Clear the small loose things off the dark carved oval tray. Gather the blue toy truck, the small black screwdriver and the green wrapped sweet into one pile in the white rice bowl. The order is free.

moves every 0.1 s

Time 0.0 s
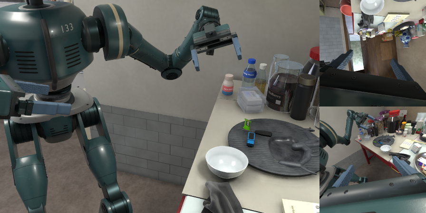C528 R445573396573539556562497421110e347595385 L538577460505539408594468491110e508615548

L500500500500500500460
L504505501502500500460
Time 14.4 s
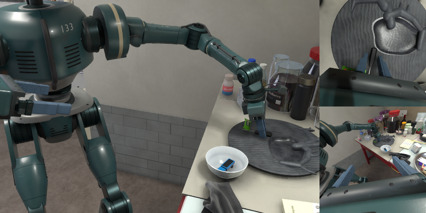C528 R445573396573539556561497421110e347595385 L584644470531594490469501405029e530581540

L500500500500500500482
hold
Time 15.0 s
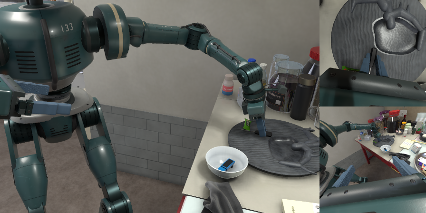C528 R445573396573539556561497421110e347595385 L584644470531594490469501405017e530581540

L500493500500500500490
L499484499e500494502
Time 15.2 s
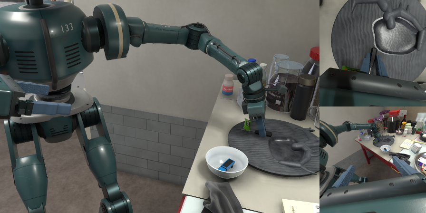C528 R445573396573539556561497421110e347595385 L584643470531594490469501405017e530580540

L498472497500501500500e499497503
L496466495e501494500
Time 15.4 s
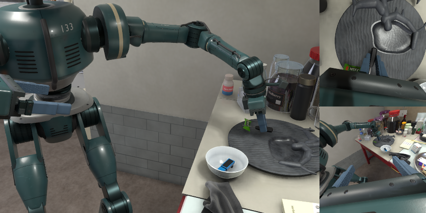C528 R445573396573539556561497421110e347595386 L584637469532594490468501405017e530579540

L491474490500501500500e503485498
L488485484500502500500e504493493
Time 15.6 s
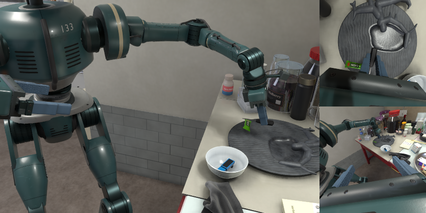C528 R445573396573539556561497421110e347595385 L582630467532594490467501406017e531576540

L486491482500502500500e502513491
L485492480500502500500e501523489
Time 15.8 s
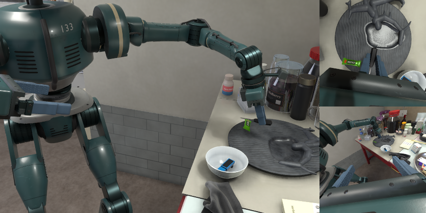C528 R445573396573539556561497421110e347595385 L579628463531594489466501406017e531578538

L479496472500503500500
L472498463500504500500
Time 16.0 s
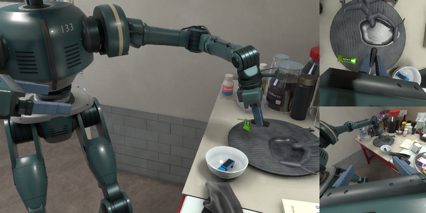C528 R445573396573539556561497421110e347595385 L574627458531594489464501407017e532585534

L468500458500505500500e502528466
L468500457499505500500e501523464
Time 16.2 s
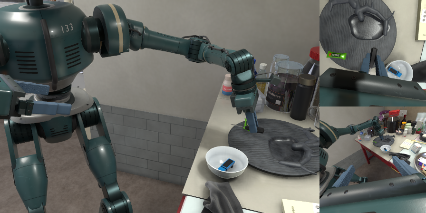C528 R445573396573539556561497421110e347595385 L567627449531594488460501408017e532591526

L468500457499504500500
L468502459500504500500
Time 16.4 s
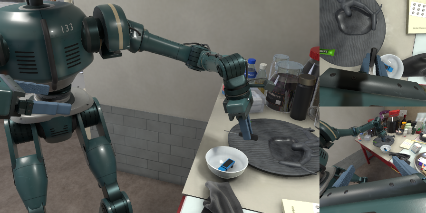C528 R445573396573539556561497421110e347595385 L560627439530594486458501409017e532596518

L473505465500504500500
L479508473499504500500
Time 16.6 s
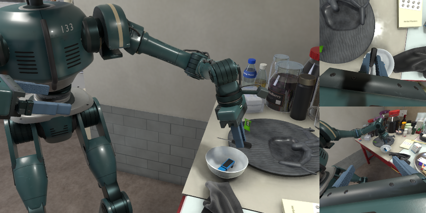C528 R445573396573539556561497421110e347595385 L554628431530594486455501411017e531600510

L486508483499503501500
L492507491
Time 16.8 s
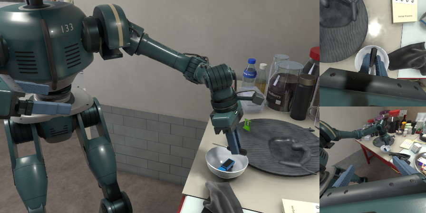C528 R445573396573539556561497421110e347595385 L550630427529594484453500412017e530602507

L497504496500501500500
hold
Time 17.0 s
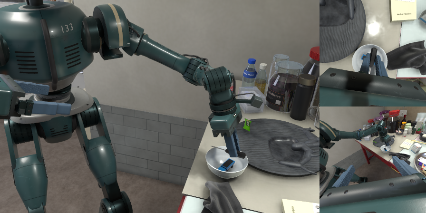C528 R445573396573539556561497421110e347595385 L550631426529594484452500412017e529603506

L500500500
hold
hold
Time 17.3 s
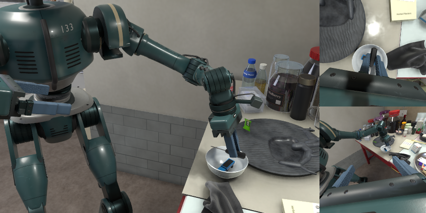C528 R445573396573539556561497421110e347595385 L550631426529594484452500412017e529603506

L501506500
L502513501
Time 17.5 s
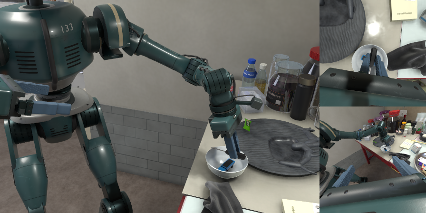C528 R445573396573539556561497421110e347595385 L550633426529594484452500412017e529603506

L502518501
L501520500
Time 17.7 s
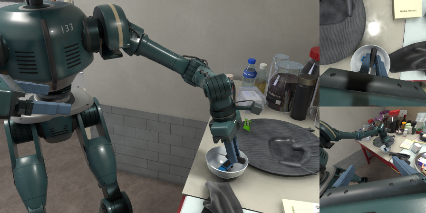C528 R445573396573539556561497421110e347595385 L550637426529594484452500412017e529604507

L500517500
L500512500500500500510
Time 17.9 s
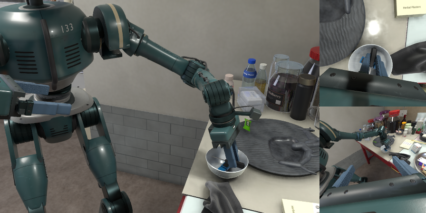C528 R445573396573539556561497421110e347595385 L550640426529594484452500412017e528605507

L500506500
hold
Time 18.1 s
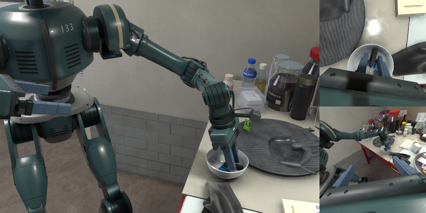C528 R445573396573539556561497421110e347595385 L550642426529594484452500412027e528606508

hold
hold
hold
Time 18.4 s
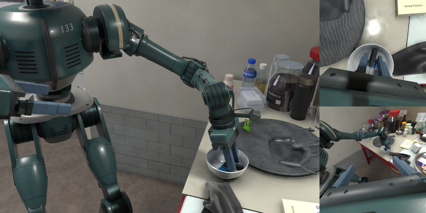C528 R445573396573539556561497421110e347595385 L550641426529594484452500412027e528606508

L500492500
L501483501500499500540
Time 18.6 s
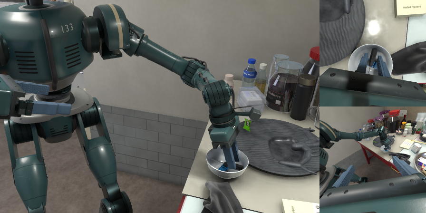C528 R445573396573539556561497421110e347595385 L550639426529594484452500412027e528605508

L502473506500499500540
L504467513500499500540
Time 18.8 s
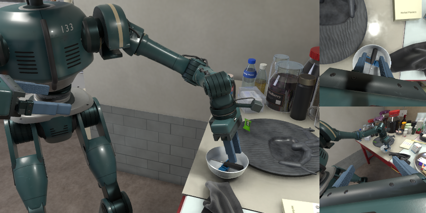C528 R445573396573539556562497421110e347595385 L551633428529594484453500412041e529604508

L510474528500498500540
L514486543500496501540
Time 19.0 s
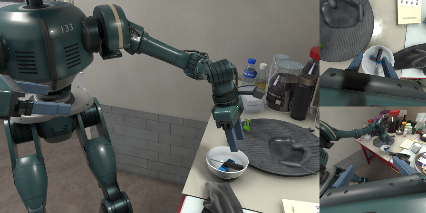C528 R445573396573539556562497421110e347595385 L553628435530594485455500411059e531600512

L517495551501496501532e504471553
L516498550500496500500e502459553
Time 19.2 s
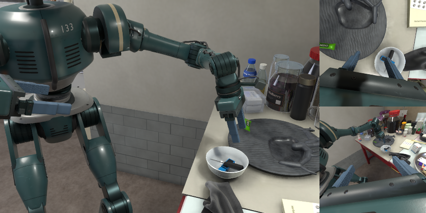C528 R445573396573539556562497421110e347595385 L557627447530594486457500410077e532594524

L513499540500497500500e500456544
L510500529500498500500e500445531
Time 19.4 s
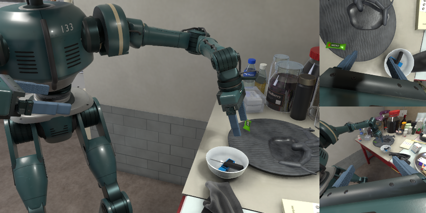C528 R445573396573539556562497421110e347595385 L560627454530594486459500409086e532584534

L508501524501498500500e499428521
L507500525501498500500e495420510
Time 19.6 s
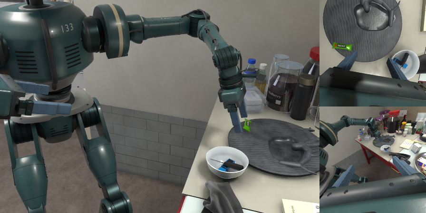C528 R445573396573539556562497421110e347595385 L561627460530595488461501408086e532568539

L511500534500497501500e486423509
L516499546499496501500
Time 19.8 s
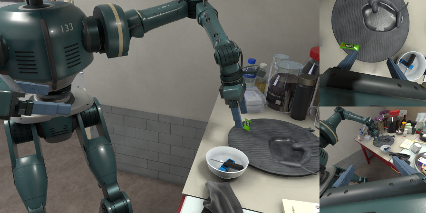C528 R445573396573539556562497421110e347595385 L564627468530595488463500407086e529551541

L518501550500496500500
L517504545500496500500
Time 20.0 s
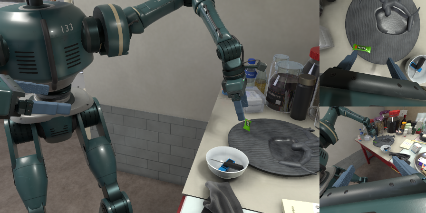C528 R445573396573539556562497421110e347595385 L568628479530595489466500406086e524541544

L513510531500497500500
L509513515501498500500
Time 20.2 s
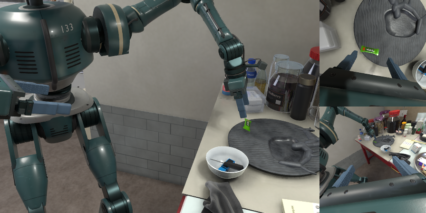C528 R445573396573539556562497421110e347595385 L570630485530595489468500405086e522538545

L505510505
hold
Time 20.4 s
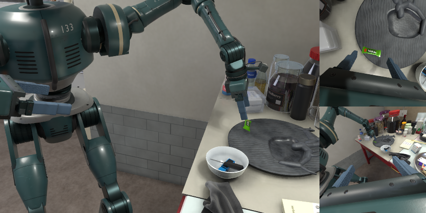C528 R445573396573539556562497421110e347595385 L571632485530595490469500405086e522539545

hold
hold
L503508500
